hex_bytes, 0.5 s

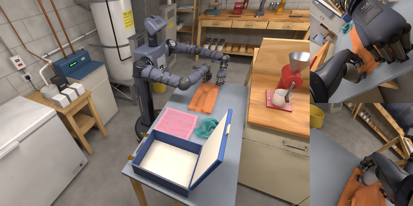R 392 837 1271, 0 100 0, 45 0 89, 24, tips 15 28 124, 21 66 125, 4 68 125, -13 64 121, -28 66 109. L 498 838 1218, -5 99 -9, 45 10 89, 23, tips 15 -28 123, 21 -65 125, 4 -67 125, -13 -64 121, -28 -65 109. Base. Camera 854, -6 64 77, 100 9 0

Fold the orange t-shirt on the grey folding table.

8057EE8097E47E97FFDDD7FD80E7FE8007F28018007EF7F48007E88007FF7E98008067F17FE83F804801DB78017EE80380081280280180E80B80081380080C80B800800800800
